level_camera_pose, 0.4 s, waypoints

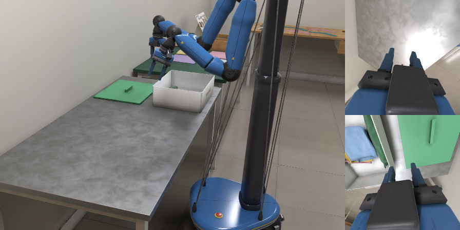R -80 570 2319, -5 100 1, -96 -5 28, 45. L -65 521 1753, -37 93 0, 93 37 0, 45. Base. Camera 1612, 2 38 92, 100 -4 0
R480643830495600501404495528045 L484630688463593500593537500045 B500500500

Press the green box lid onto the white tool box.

R441634830499600500404499528045
